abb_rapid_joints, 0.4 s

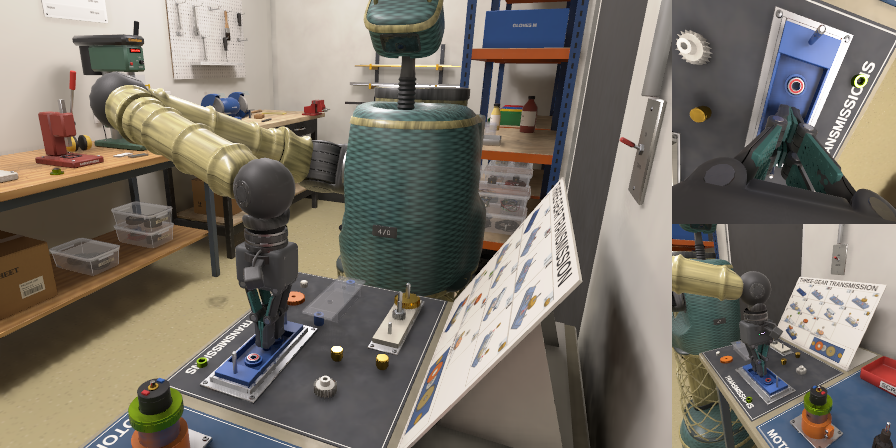R joints 117 35 69 112 108 77 73, 660 -55 34, 2 0 -100, -3 -100 0, 0. Torso joints 485. Camera 1208 270 429, -88 -35 -32, -37 93 1
MoveAbsJ [116.6,34.8,68.6,112.3,107.6,76.8,73.3], vmax, fine, tool0;
g_MoveTo 0.0;
Set_torso [485.1];

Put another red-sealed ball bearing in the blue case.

MoveAbsJ [118.0,34.8,68.9,113.1,107.8,76.9,74.1], vmax, fine, tool0;
g_MoveTo 0.3;
Set_torso [483.7];
